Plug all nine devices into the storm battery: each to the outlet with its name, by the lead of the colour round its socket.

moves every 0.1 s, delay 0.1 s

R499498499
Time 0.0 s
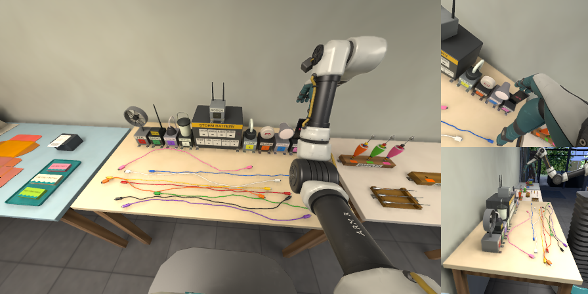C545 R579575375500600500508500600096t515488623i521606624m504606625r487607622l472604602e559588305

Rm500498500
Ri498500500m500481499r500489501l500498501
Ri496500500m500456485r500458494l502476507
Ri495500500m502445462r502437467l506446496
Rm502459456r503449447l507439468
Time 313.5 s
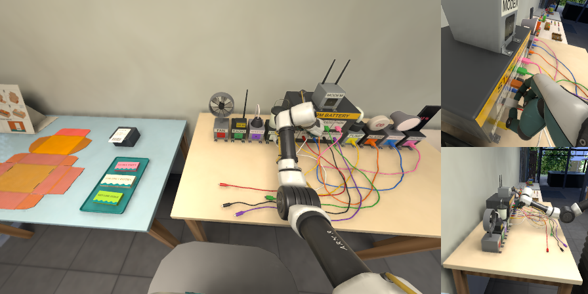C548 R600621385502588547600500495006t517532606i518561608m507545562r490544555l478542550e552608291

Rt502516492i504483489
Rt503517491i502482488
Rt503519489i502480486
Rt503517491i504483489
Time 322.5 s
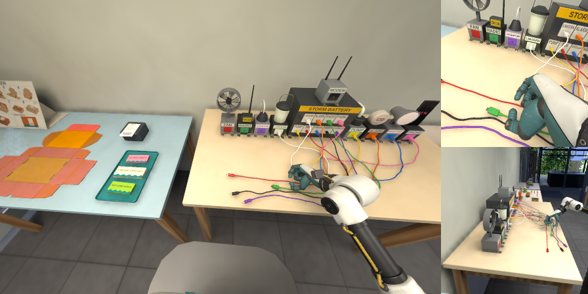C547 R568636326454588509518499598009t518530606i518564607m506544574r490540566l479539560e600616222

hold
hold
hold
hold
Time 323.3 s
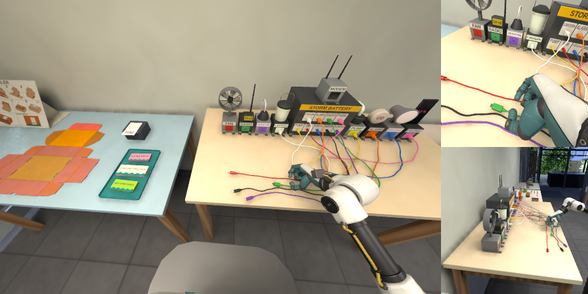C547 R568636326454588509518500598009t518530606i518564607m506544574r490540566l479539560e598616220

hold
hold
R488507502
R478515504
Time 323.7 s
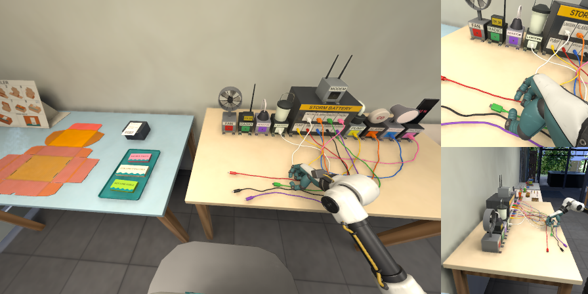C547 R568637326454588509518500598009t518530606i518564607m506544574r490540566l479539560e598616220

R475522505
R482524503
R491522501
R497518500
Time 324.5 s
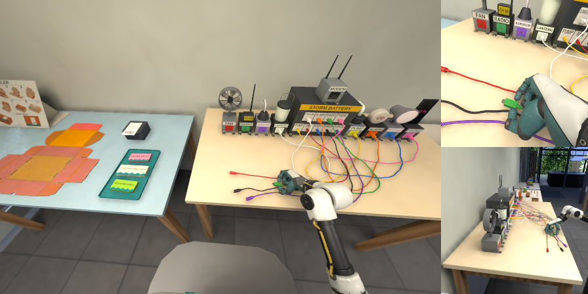C547 R560649327454588509518500598008t518530605i518564607m506544574r490540566l479539560e575631222

hold
Rt499502501i500495500
Rt499498501i500495500
Rt499499500i500499499
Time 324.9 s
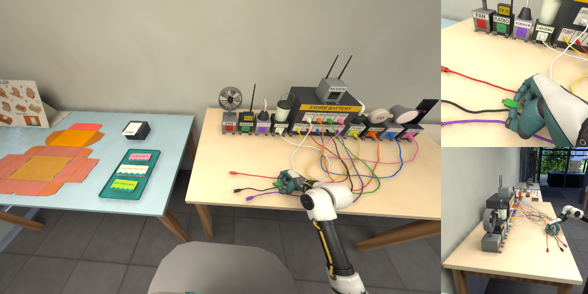C547 R560649327454588509518500598004t518532606i518560608m506544574r490540566l479539560e575631222

Rt500505498i501495497m500500499r500500499l500500499
Rt500511496i502490494m500500497r500500497l500500497
Rt501513495i503488493l501500497
Rt501513495i503487493m500500497r500500497
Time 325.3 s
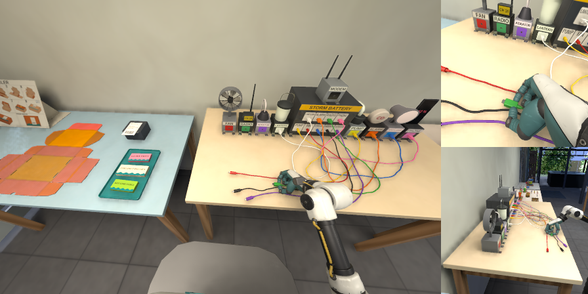C547 R560649327454588509518500598003t518533605i518558608m506544572r490540564l479539558e575631222

Rm500500497r500500497l501501498
Rt501513494m500500497l500500498
Ri493489493m500500497r500500497l500500498
Rm500500497r500500497l500500498
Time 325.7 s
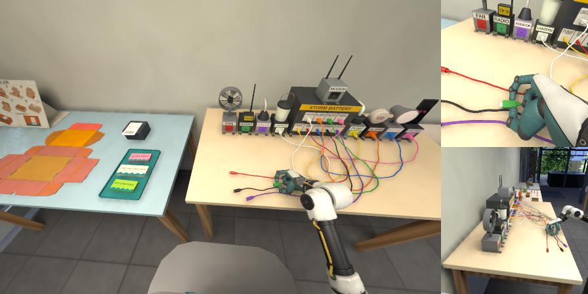C547 R560649327454588509518500598002t517533606i528557608m506544568r490540561l479539555e575631222

hold
Rt501512494m500500498l500500499
Rt500507497i498493495m500500502r500500502l500500501
Rt500499500i497501498m500500506r500500504l501498503
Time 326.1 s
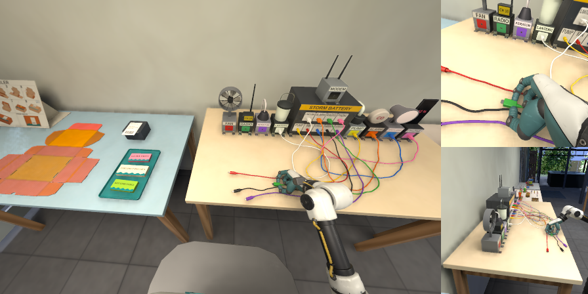C547 R560649327454588509518500598002t518534606i522558608m506544566r490540558l479540553e575631222

Rt499496501i496505499r500499504l500499505
Rt499495502i498506500m500500506r500500502l500500504
Rt499495502i498505500r500500502l500501503
Rt499495502i500502500r500500502
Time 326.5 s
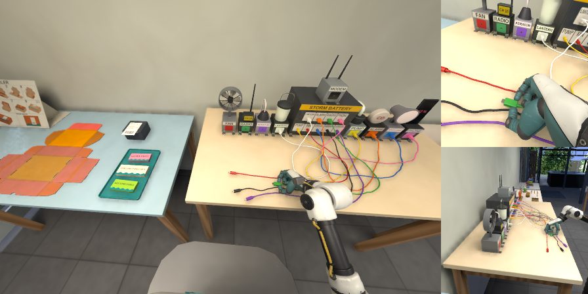C547 R560649327454588509518500598006t518532605i518564608m507544573r490539563l478539558e575631222

hold
R499500499t498496502i500499500r500500502
Rt498496502
Rr500501501
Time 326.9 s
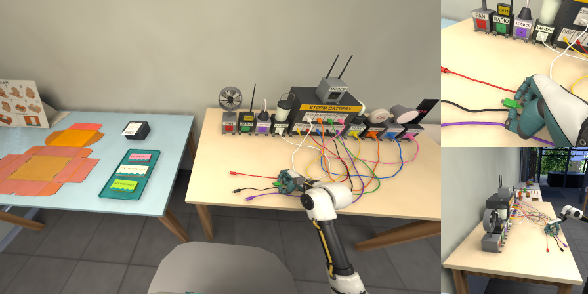C547 R560649327454588509518500598008t518531605i518565608m506544574r491539565l479539559e575631222

Rt498496502
hold
R499499499t498495503
R500488499500499500500
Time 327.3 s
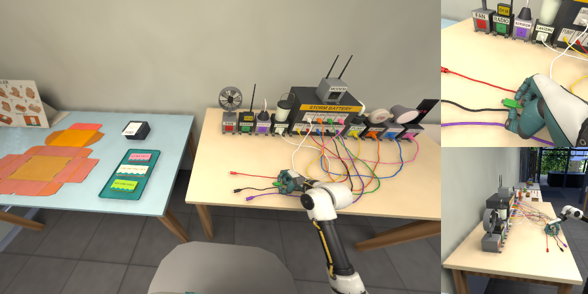C547 R560649327454588509518500598009t518530606i518565608m506544574r491540566l479539559e575631222

R501473499
R511466499500497500500t499499501
R521470498500496500500t501503499
R522480498500496500500t501504498
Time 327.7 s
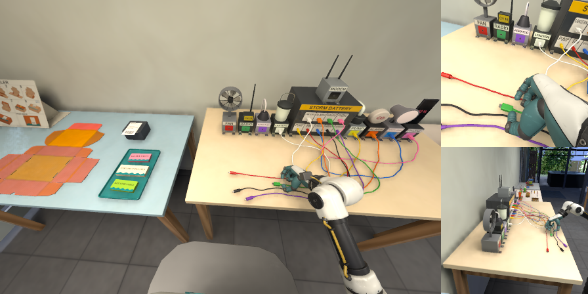C547 R563640327454588508516500599012t516526608i518565608m506544574r491540566l479539559e583627223

R512490499
hold
hold
hold
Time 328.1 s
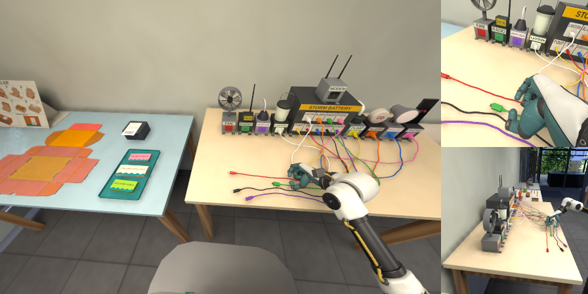C547 R567637326453588506513500599009t517530607i518565608m506544574r491540566l479539559e598616222

hold
R498500500
R489507501
R478515503
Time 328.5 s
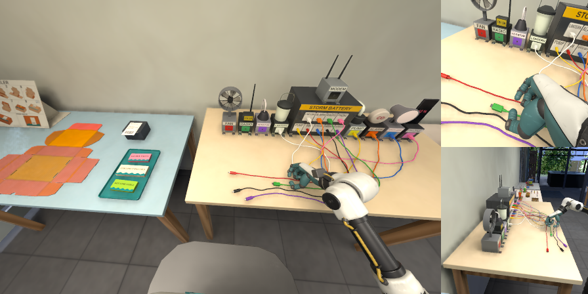C547 R567637326453588507513500599009t517530607i518565608m506544574r491540566l479539559e598616222

R476521504
R481524503
R491522501
R496517499
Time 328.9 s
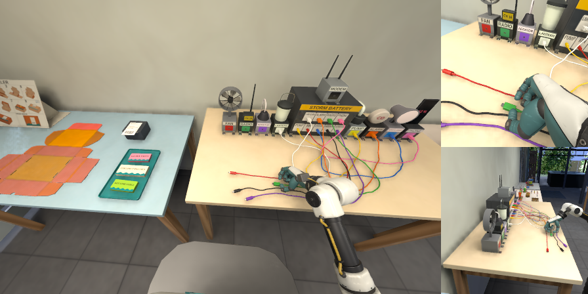C548 R560645328453588507513500599009t517530607i518565608m506544574r491540566l479539559e581629224

R499509499
hold
R499501500
Rt500502500i501495500
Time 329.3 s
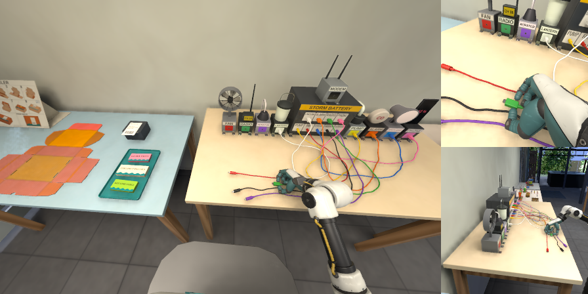C547 R559649328453588507513500599008t518530606i518565608m506544574r491540566l479539559e576631223

Rt500502501
Rt500503501i501495500
Rt499503501i500495500
Ri500495500
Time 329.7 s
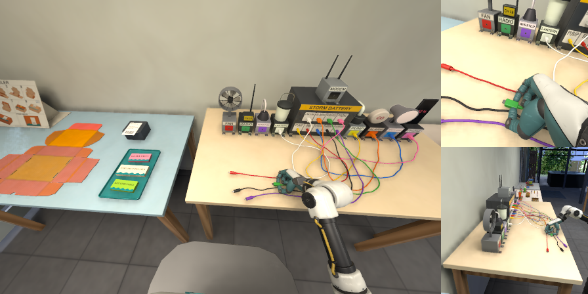C547 R560649328453588507513500599005t518532606i519560608m506544574r491540566l479539559e577631224

Rt500502499i500497498
Rt501508497i502492496m500500497r499500498l500500498
Rt501513494i503488493r500500497
Rt501514494i503487493m500500497l501500497
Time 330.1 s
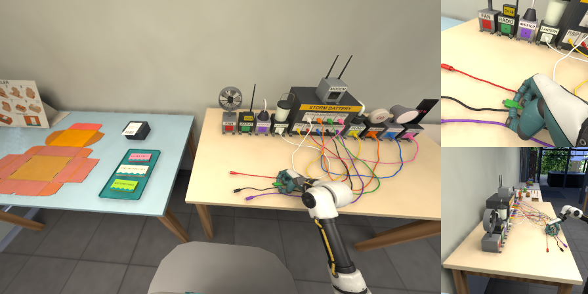C547 R560649328454588507513500599003t518533606i519558608m507544573r490540565l479539558e577631223

Ri501487492m500500497r500500497
Rm500500497r500500497l501501498
Rt501514493m500500497l500500498
Ri503486492m500500497r500500497l500500498
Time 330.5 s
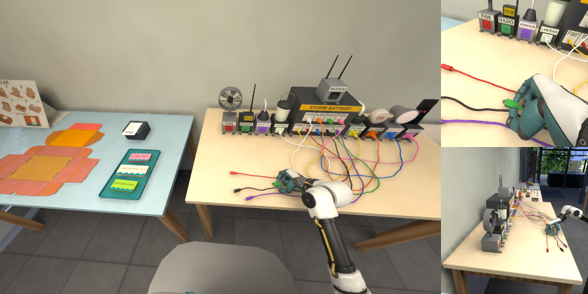C547 R560649328454588507513499599002t518533606i518558609m507544569r490540561l479540555e577631224

hold
R500492502t502519489i504481488m500500497r500501497l500501498
R501476504t502521488i504480486m500500497l500501498
R504461513
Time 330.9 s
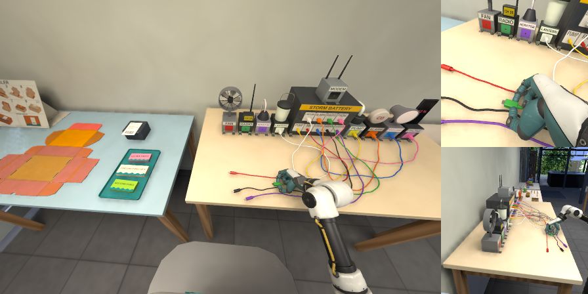C547 R560647328453588506513500599002t518533606i519558609m507544565r491540558l479540553e577631224

R510455524t502521487i504479485m500501498r499501499l500501499
R515459533500502500500l500501499
R518467534500506500500r499501499
R516476528500511500500r500501499
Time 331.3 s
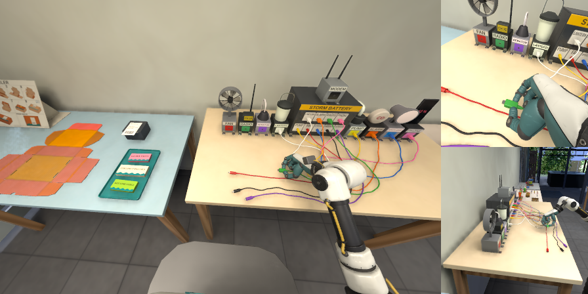C547 R564632337453588507515500599003t517533607i519558609m507545563r490541557l478541551e584627235

R514483520500517500500
R511489513500520500500
R511492509500522500500
R510493507500521499500
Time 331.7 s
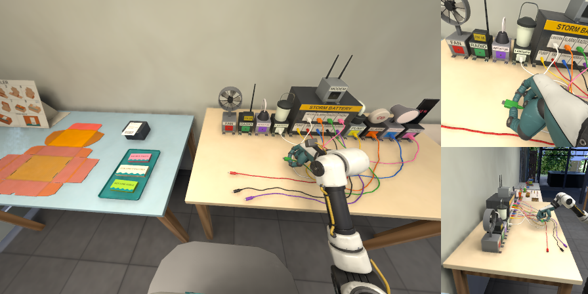C548 R570626345456588517536500593003t517534607i519558609m507545563r490542556l478542551e580627245

R511494506500521499500
R510495506500521499500
R510496505500521500500
R510497504500522500500
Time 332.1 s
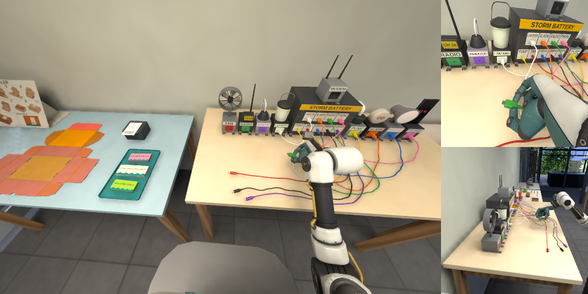C548 R575625348462588529561500580003t517534607i519558609m507545563r490542556l478542551e570630250

R510498503500522500500
R510497503500521499500
R510498503500521499500
R510498503500521499500
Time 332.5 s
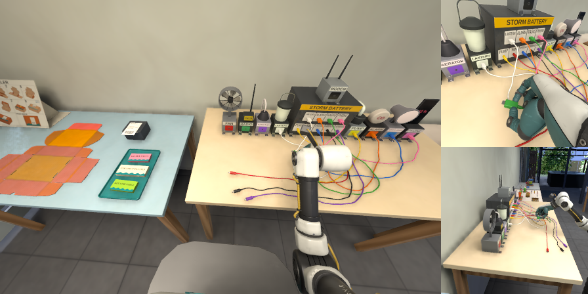C548 R580624350472588538581500559003t517534607i519558609m507545563r490542556l478542551e560632254

R510499503500521500500
R510498503500521500500
R511498503500522500500
R510498502500522499500
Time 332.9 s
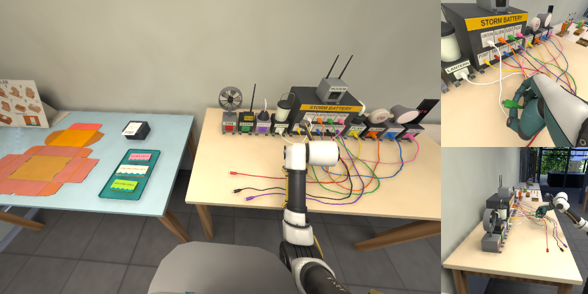C548 R585624351483588544594500534003t517534607i519558609m507545563r490542556l478542551e552631260

R511499503500521499500
R511499504500521500500
R512498504500521500500
R512498504500522500500t504521487r500501500
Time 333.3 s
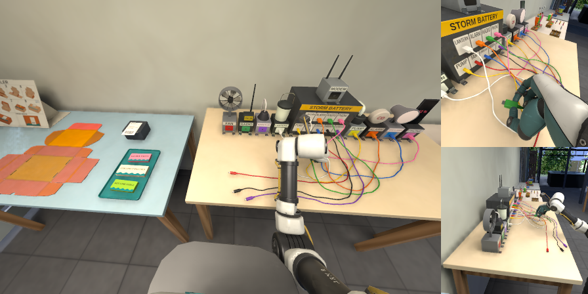C548 R590624353497588547600500506003t517534607i519558609m507545563r490542556l478542551e548629265

R513498505500521499500
R515498508500521500500
R516498511500521500500
R514498510500517500500
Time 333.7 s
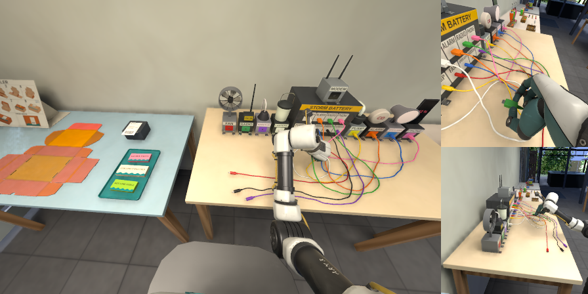C548 R596624356510588546598500478003t518533607i519558609m507545563r490543556l478542551e547625272

R507498505500509499500
R502498500
hold
R499498499500500500500
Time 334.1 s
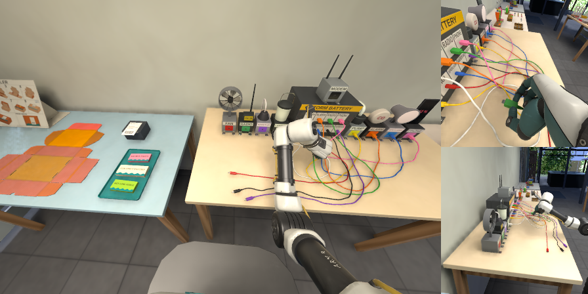C548 R599624357516588545594500467003t518533607i519558609m507545563r490543556l478542551e548622277

hold
hold
hold
hold
R498498498
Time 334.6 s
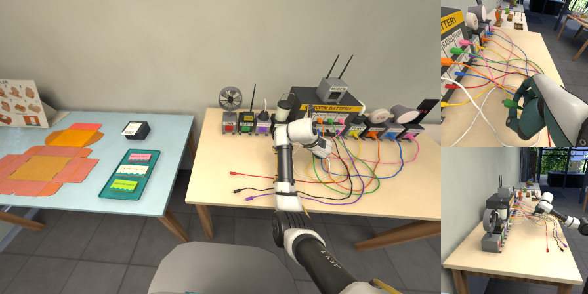C548 R599624358516588544594500467003t518533607i519558609m507545563r490543556l478542551e548622277

R498498497
hold
hold
hold
